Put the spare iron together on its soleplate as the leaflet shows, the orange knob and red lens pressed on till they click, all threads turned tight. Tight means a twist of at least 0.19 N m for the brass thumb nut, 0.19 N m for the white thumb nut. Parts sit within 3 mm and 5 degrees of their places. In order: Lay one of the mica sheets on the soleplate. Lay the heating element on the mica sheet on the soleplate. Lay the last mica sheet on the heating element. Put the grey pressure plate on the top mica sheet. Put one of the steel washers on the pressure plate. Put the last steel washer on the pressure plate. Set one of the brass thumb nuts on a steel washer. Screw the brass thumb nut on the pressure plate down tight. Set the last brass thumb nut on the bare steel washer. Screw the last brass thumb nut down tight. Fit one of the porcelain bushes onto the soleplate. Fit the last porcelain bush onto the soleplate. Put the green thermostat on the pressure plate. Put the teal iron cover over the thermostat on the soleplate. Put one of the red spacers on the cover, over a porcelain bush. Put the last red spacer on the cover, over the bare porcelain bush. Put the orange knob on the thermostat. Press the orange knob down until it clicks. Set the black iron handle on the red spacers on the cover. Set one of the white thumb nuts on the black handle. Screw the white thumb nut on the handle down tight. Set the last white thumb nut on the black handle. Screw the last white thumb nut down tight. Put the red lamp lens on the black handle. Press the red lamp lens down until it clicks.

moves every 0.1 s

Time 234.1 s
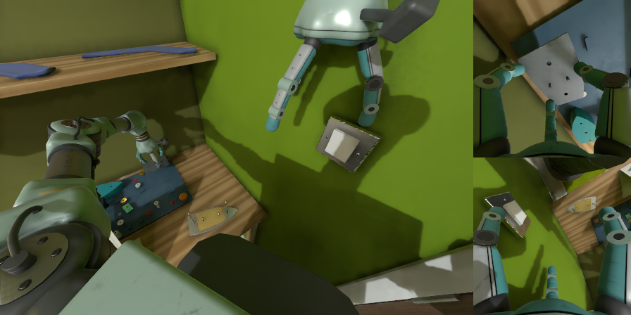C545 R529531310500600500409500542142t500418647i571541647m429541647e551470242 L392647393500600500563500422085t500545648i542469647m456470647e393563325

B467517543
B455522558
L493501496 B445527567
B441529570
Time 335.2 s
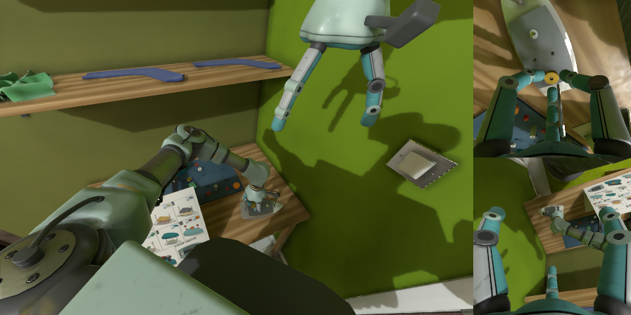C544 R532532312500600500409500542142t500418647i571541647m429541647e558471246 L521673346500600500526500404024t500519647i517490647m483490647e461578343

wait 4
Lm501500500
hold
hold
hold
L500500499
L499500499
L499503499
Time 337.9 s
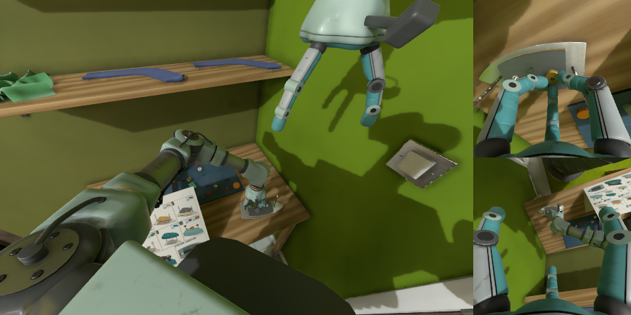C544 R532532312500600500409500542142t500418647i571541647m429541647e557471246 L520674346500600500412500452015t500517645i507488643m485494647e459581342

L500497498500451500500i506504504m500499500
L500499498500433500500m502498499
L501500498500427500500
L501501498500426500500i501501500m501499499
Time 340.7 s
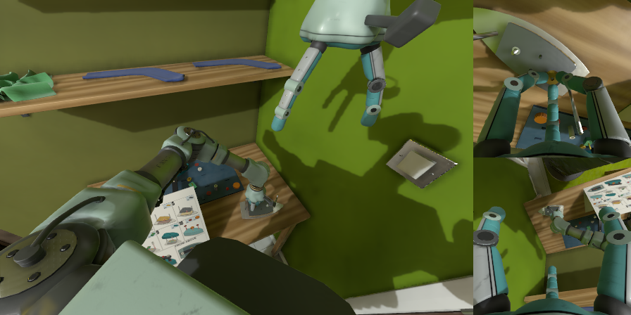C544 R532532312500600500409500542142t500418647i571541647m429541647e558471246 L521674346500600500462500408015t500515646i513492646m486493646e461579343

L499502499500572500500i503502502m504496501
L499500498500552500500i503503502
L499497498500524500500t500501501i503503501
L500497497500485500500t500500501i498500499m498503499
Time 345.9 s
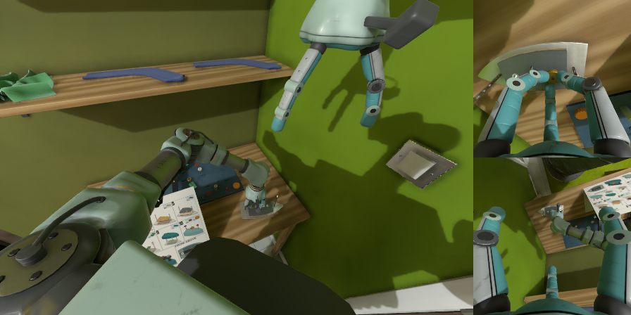C544 R532532312500600500409500542142t500418647i571541647m429541647e558471246 L521674347500600500413501451014t500516648i513493648m489490647e460580342

hold
hold
L499501498
L499498498500497500500
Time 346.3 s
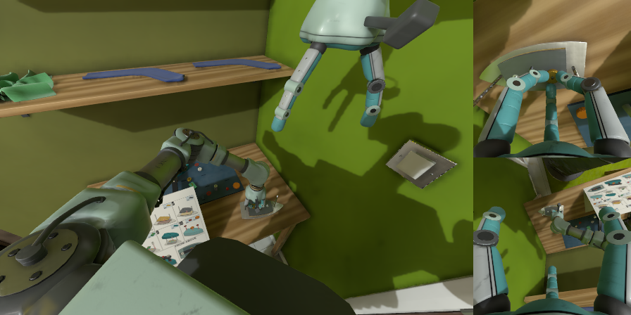C544 R532532312500600500409500542142t500418647i571541647m429541647e558471246 L521674346500600500412500452014t500515648i514494648m489491647e460580342

L499498498500476500500
L499498498500452500500t500501498i497496496m498501500
L500499498500434500500t500501499i496496497
L500500498500427500500e506491502
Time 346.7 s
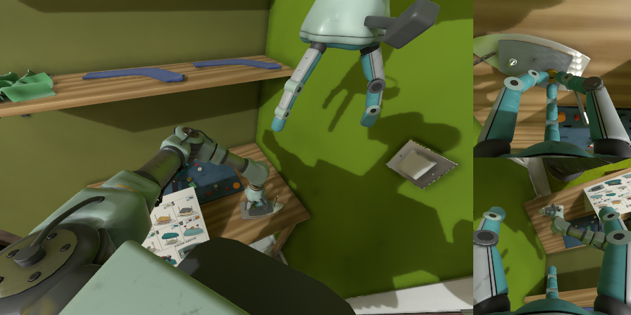C544 R532532312500600500409500542142t500418647i571541647m429541647e558471245 L520673346500600500451500413014t500515646i513492646m488492647e460579343

L501500498500425500500m499500500
L501501498500429500500i501500501
L501503499500450500500
L500506499500478500500
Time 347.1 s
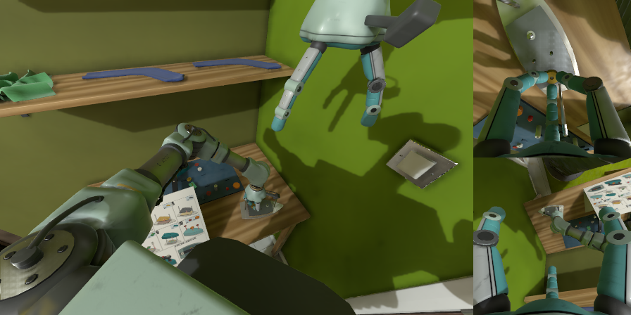C544 R532532312500600500409500542142t500418647i571541647m429541647e557471246 L520674346500600500523500403015t500515647i514492647m487492647e462577343

L499506499500517500500
L499503499500548500500
L499502499500567500500
L500502499500574500500i500502499m500498501
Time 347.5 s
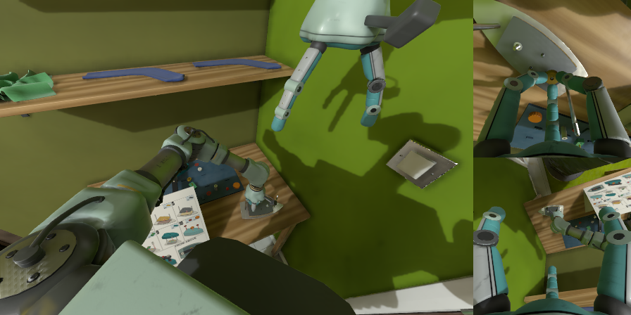C544 R532532312500600500409500542142t500418647i571541647m429541647e558471246 L520674346500600500472500404015t500515647i513491647m487493646e461578343

L500502499500576500500i500504499
L500502498500572500500i500505499m500498501
L500499499500551500500i500505500
L499496498500523500500i500504500m501499500
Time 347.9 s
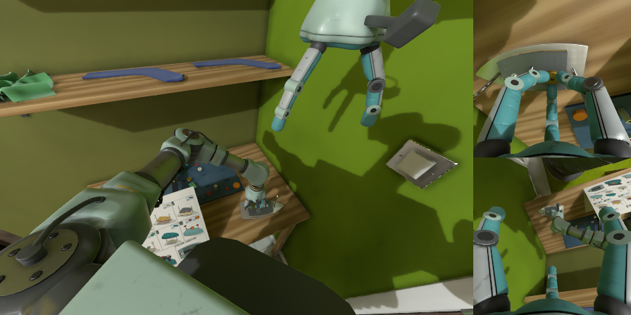C544 R532532312500600500409500542142t500418647i571541647m429541647e557471246 L520674346500600500414500449015t500515647i513495646m486491648e460580342

L499496499500484501500
L500497499500453500500i499495500m501502499e504492502
L501499499500433500500i499495500m500502499
L501500498500427500500i500497500
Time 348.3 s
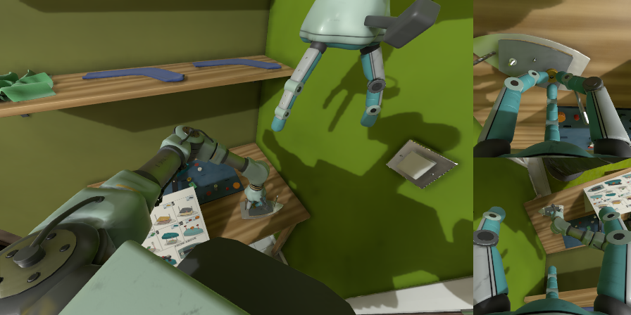C544 R532532312500600500409500542142t500418647i571541647m429541647e558471246 L520673346500600500451500413015t500515647i513492646m487492647e460579343

L501501498500425500500
L500501498500429501500
L500503499500450501500
L500505499500478500500
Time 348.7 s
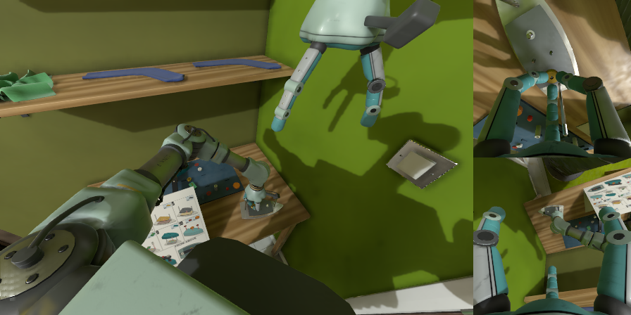C544 R532532312500600500409500542142t500418647i571541647m429541647e558471246 L520674346500600500523500403015t500515647i513492646m487493646e461577343

L500506499500517500500
L500504499500547500500e500503499
L500502499501567500500i501501501m500499500e501501500
L500502499500574500500i503502502m500498501
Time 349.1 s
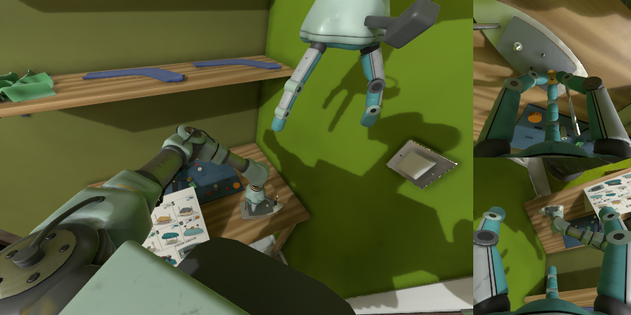C544 R532532312500600500409500542142t500418647i571541647m429541647e558471246 L520674346500600500472500404014t500515647i512491646m486493646e462578343

L500502498500576500500i504503502m501497501
L499502498500572500500i506504502m501497501
L499500498500552500500i506504502m501500500
L499497499500523500500i503502500m500502499
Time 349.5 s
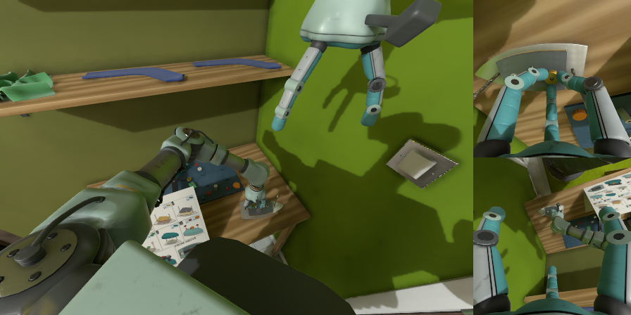C544 R532532312500600500409500542142t500418647i571541647m429541647e557471246 L520674346500600500414500449017t500515647i518495648m487491647e460579342

L500496499500484500500i499500499m500503499
L500497499500453500500i496498498
L501499498500434500500i496497499m500501500
L501500498500427500500m500499500
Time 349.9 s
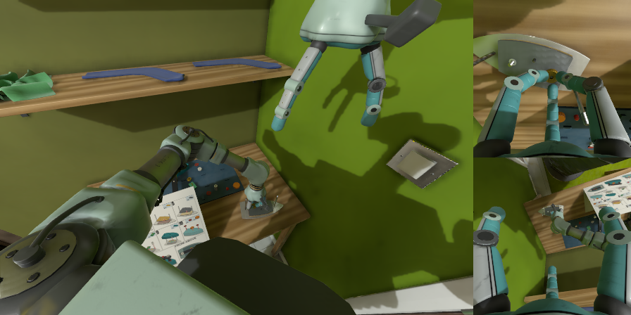C544 R532532312500600500409500542142t500418647i571541647m429541647e558471246 L520673346500600500451500413015t500515647i514493647m487493647e460578343

L501500498500425500500
L500501499500429500500e505493501
L500504499500450500500
L500506499500478500500
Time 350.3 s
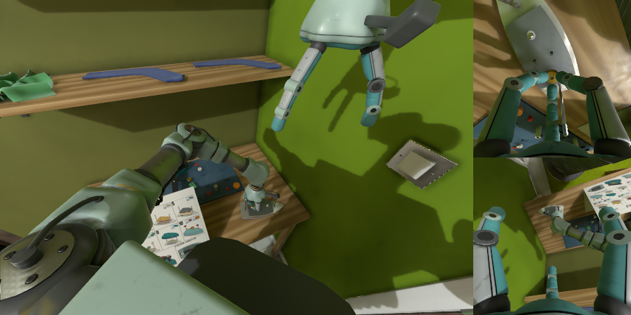C544 R532532312500600500409500542142t500418647i571541647m429541647e557471246 L520674346500600500523500403015t500515647i513492647m487492647e462577343

L500506499500517500500
L500504499500547500500
L499502499500567500500
L499502499500574500500i502502500m501498500
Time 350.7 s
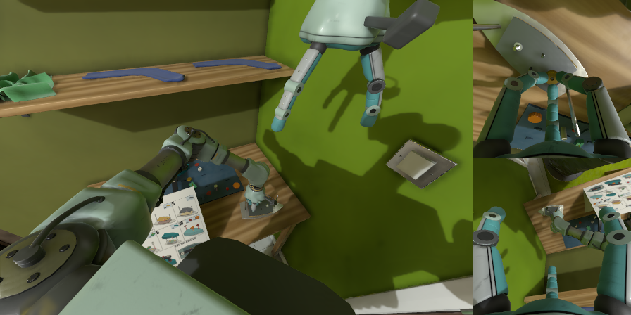C544 R532532312500600500409500542142t500418647i571541647m429541647e558471246 L520675346500600500472500404015t500515647i512491647m486493646e461579343

L500502499500576500500m502498501
L500502498501572500500i503504501m502498501e500502500
L500499498501552500500i503504501
L499497498500524500500m501500500
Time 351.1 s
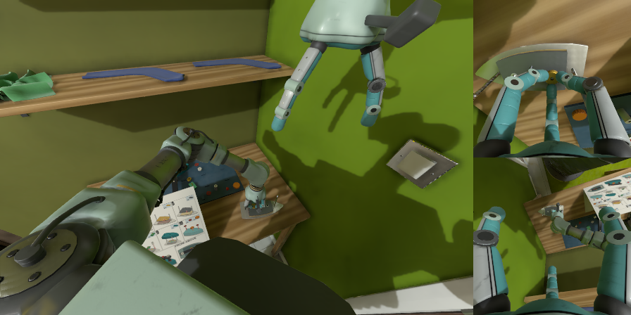C544 R532532312500600500409500542142t500418647i571541647m429541647e558471246 L520674346500600500414501449016t500515647i515494647m487491647e460579343

L500496498500485501500
L500498499500453500500i497497499m499502499
L501499499500433500500m499501499
L500500499500427500500
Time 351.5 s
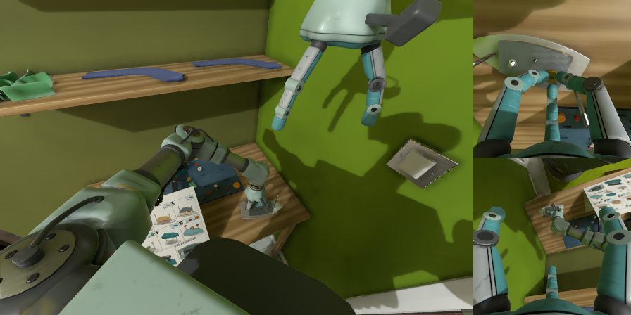C544 R532532312500600500409500542142t500418647i571541647m429541647e557471245 L520673346500600500451500413014t500515647i513493646m487493646e461578343

L500500499500425500500i500499500
L500501499500429500500
L500504498500450500500
L500506498500478500500
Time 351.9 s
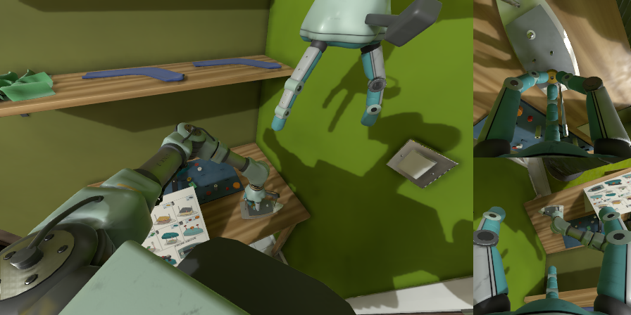C544 R532532312500600500409500542142t500418647i571541647m429541647e557471245 L520674346500600500523500403015t500515647i513492646m487492646e462577343

L500506498500517500500
L500503499500547500500
L500503499500567500500e500503499
L500502499500574500500i503502502m501499501
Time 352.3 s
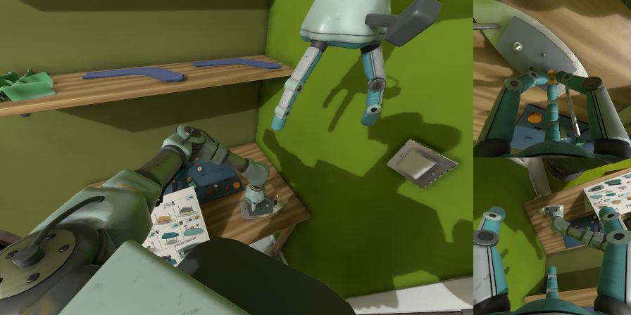C544 R532532312500600500409500542142t500418647i571541647m429541647e558471246 L520674346500600500472500404015t500516647i512491646m486493646e461578343

L500502499500576500500i504504502m501498501
L500502499500573500500i506505502
L499500498501552500500i506504502m502498501
L499497498500524500500i504503501m502498500
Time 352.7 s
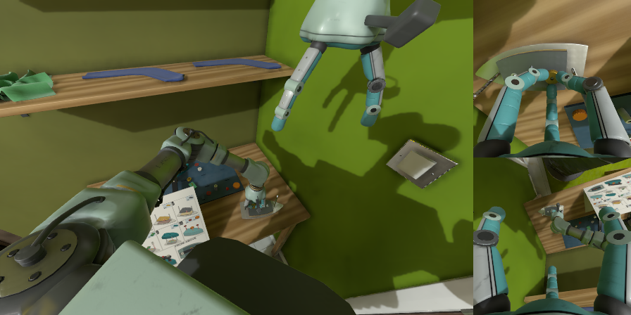C544 R532532312500600500409500542142t500418647i571541647m429541647e558471246 L520674346500600500414500449017t500516647i517495648m487491648e460579342

L500497498500484500500
L501498498500453500500i495496498m499502498
L501500498500433501500i495496498m498502499
L500500498500427501500
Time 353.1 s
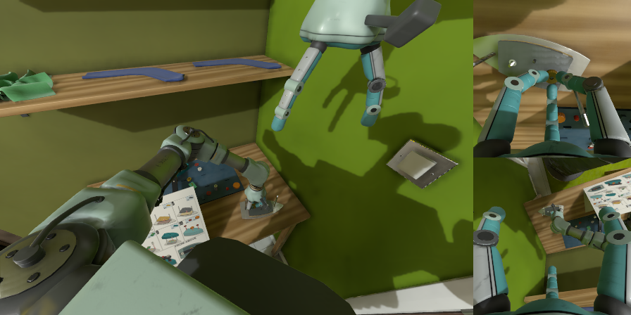C544 R532532312500600500409500542142t500418647i571541647m429541647e558471246 L520673346500600500451500413015t500516647i513493647m487492646e461578343

L500500499500426500500e506490502
L500500499500429500500
L501503499500450500500
L500506499500478500500
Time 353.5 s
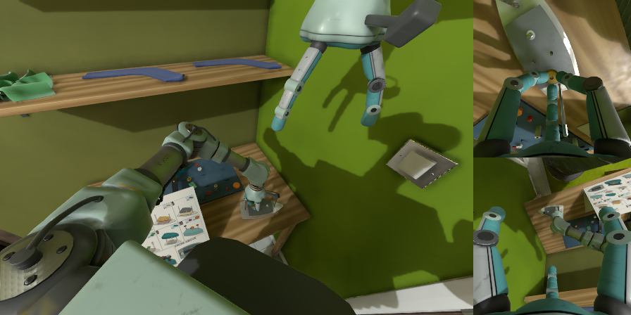C544 R532532312500600500409500542142t500418647i571541647m429541647e557471246 L520674346500600500523500403015t500515647i513492646m486492646e462576343

L500506499500517500500
L500503499501547500500
L499502499500567500500i502500501m501500501
L499502498500574500500i503501502
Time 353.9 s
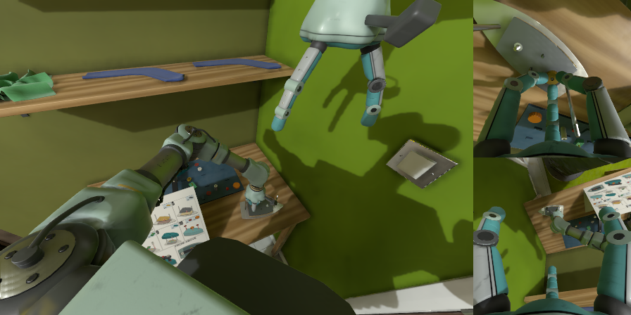C544 R532532312500600500409500542142t500418647i571541647m429541647e558471246 L520674346500600500472500404015t500516647i512491646m486493647e462578343

L499502499500576500500i504502502m502499501
L500503499500572500500i505503502m502498501
L500503498500552500500i505504501m502497500
Lm502496499
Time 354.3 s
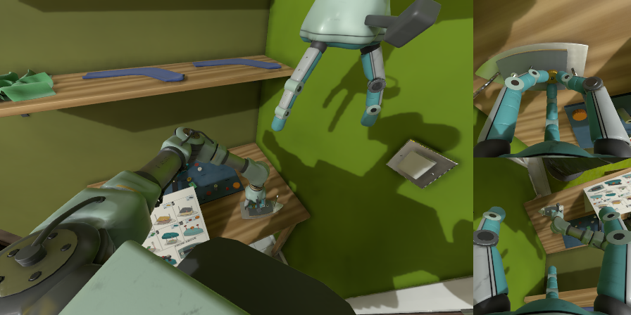C544 R532532312500600500409500542142t500418647i571541647m429541647e558471246 L520674346500600500414500449015t500515647i514494647m488492647e460580342

hold
hold
hold
L499499498i496496499m496505500
L500497498500497500500i493493498m494507501
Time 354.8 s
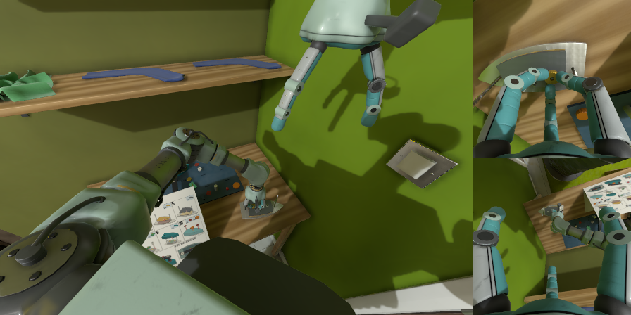C544 R532532312500600500409500542142t500418647i571541647m429541647e558471246 L520674346500600500413500451016t500515647i516494647m488490646e460580342

L500496499500476501500i490492496m493509500
L500498499500452501500i497498499m498502500
L500499499500434500500i502503501m502497500e506491502
L500500498501427500500i505504502m504495500
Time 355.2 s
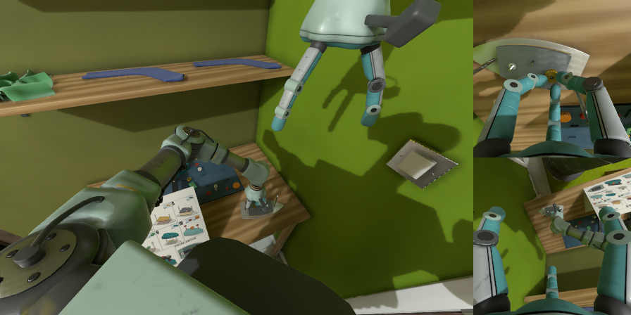C544 R532532312500600500409500542142t500418647i571541647m429541647e558471245 L520673346500600500442500419015t500515647i510489646m484496647e461578343

L501500498501426500500i503503501
L501501498500429500500
L500504499500450500500i501501500
L500506499500478500500
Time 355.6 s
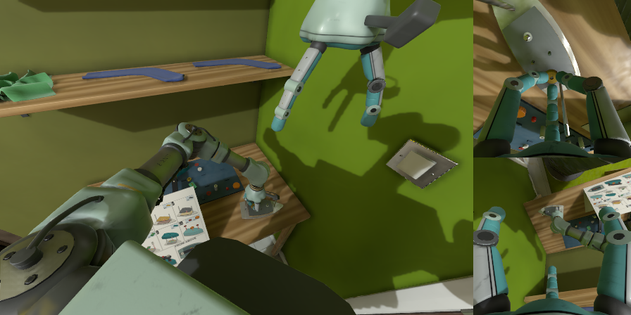C544 R532532312500600500409500542142t500418647i571541647m429541647e557471246 L520674346500600500520500402015t500515647i513492646m486492647e462576343

L500505499500517500500
L500503499500547500500
L499503498500567500500i502500501
L499502499500574500500m501499500
